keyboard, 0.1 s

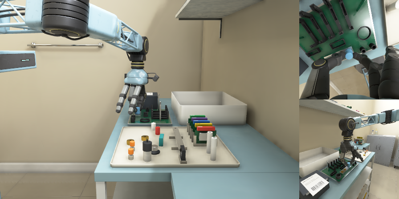R -57 261 1112, -2 100 -4, -43 -4 -90, 18, tips 0 -22 176, 30 111 168, 0 19 177, -30 111 168. Camera 321, 0 20 98, 100 0 0

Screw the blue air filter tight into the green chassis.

> e9 x14 index 0 -1 1 ring 0 -3 2
